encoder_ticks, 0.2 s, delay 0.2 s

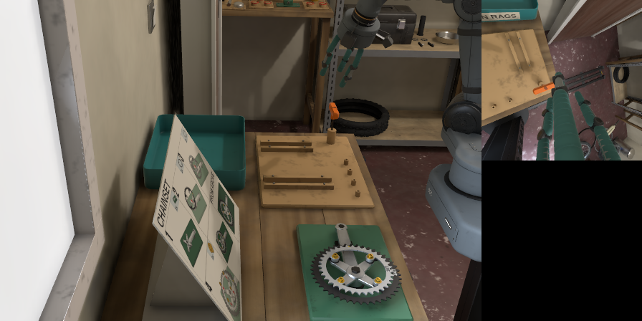R joints 94 -62 1 99 -33 70 -76, 345 -409 230, 20 -37 -91, 46 -78 42, 60. Torso joints 679. Base. Camera 652 1112 799, -2 -87 -49, -100 1 2
3115,1339,2061,3169,1672,2841,1183,60,679,0,0,2048

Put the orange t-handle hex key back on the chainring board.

3106,1334,2041,3175,1644,2825,1214,60,679,0,0,2048
